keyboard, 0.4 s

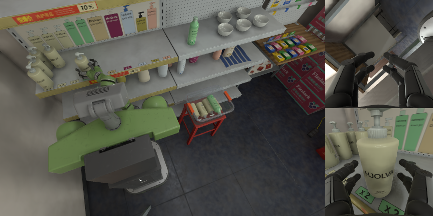R -505 758 712, -75 18 64, 65 0 76, 94, tips 19 -55 146, 18 55 147, -18 55 146, -18 -55 147. L -392 1411 74, 20 19 -96, 65 71 27, 20, tips 18 18 146, 18 -18 147, -18 -18 147, -18 18 147. Base. Camera 1863, 0 88 47, 100 0 0

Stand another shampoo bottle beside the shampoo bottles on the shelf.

R> w1 q18 L> x1
